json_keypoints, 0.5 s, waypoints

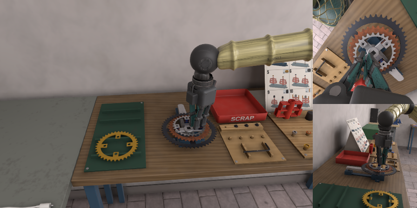R 663 -54 93, 0 0 -100, 95 31 0, 8. Camera 119 229 558, 81 -20 -55, -25 -97 -2
{"arm": {"points": [662.8, -54.4, 212.6, 649.7, -58.4, 92.6, 676.2, -49.9, 92.7]}}

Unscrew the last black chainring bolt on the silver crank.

{"arm": {"points": [654.2, -66.8, 211.5, 652.6, -76.2, 91.4, 656.7, -56.7, 91.5]}}
